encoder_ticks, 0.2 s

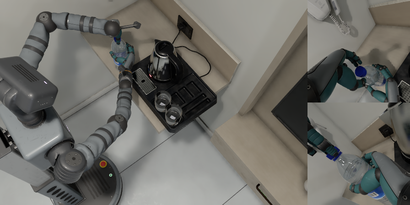R joints 59 -13 -98 35 -114 -20 -90, 526 273 958, -6 99 -13, 100 6 1, 64, tips 15 7 124, 21 85 125, 4 86 125, -13 88 122, -27 88 109. L joints 103 40 -101 88 65 -100 109, 528 265 1058, 0 0 -100, -42 -91 0, 43, tips 15 -18 124, 24 -75 125, 7 -76 125, -10 -40 66, -21 -39 59. Torso joints 777. Camera 147 -522 2193, 25 34 -91, 80 -60 0
2717,1899,932,2444,752,1825,1024,64,15,7,124,21,85,125,4,86,125,-13,88,122,-27,88,109,3221,2508,893,3050,2787,907,3289,43,15,-18,124,24,-75,125,7,-76,125,-10,-40,66,-21,-39,59,777

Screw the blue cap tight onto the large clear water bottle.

2716,1901,936,2450,754,1828,1020,49,17,42,118,20,68,124,4,78,124,-12,83,122,-27,85,110,3234,2403,842,2889,2887,825,3462,43,15,-18,124,24,-75,125,7,-76,125,-10,-40,66,-21,-39,59,776
